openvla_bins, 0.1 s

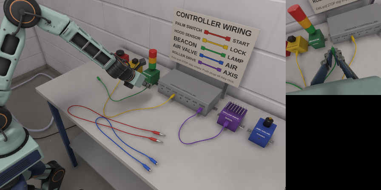R 21 -51 1063, 45 20 87, 76 43 -49, 12. Base. Camera 755, 0 -76 -65

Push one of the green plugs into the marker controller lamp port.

132 126 132 128 128 128 0 128 128 128
